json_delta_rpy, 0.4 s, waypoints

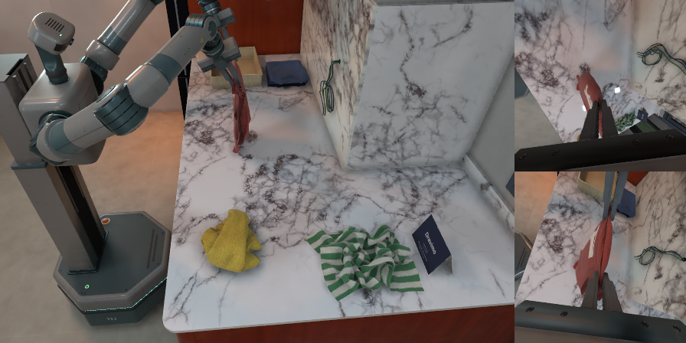R 652 -74 331, 34 38 -86, 93 1 37, 9. L 651 93 331, 35 -37 -86, 93 1 37, 7. Base. Camera 635 -1244 959, 6 75 -66, 100 -8 -1

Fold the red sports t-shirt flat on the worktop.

{"right": {"position": {"x": 97.4, "y": -0.8, "z": -3.5}, "rotation": {"roll": 0.0, "pitch": 0.1, "yaw": -0.5}, "grip": 0.05}, "left": {"position": {"x": 98.3, "y": -0.9, "z": -3.3}, "rotation": {"roll": 0.0, "pitch": 0.1, "yaw": -0.5}, "grip": 0.04}, "base": {"forward": -0.2, "left": 0.0, "turn_left": 0.0}}
